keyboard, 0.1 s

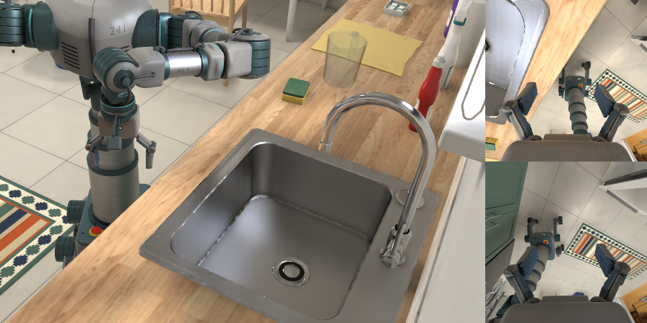R -592 733 945, 0 100 0, -100 0 -4, 96. L -188 705 873, 0 100 0, -100 0 -4, 96. Base. Camera 999, 5 61 79, 100 -8 0

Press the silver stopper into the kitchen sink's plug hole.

R> d1 L> d1 B 2 3 -0.6
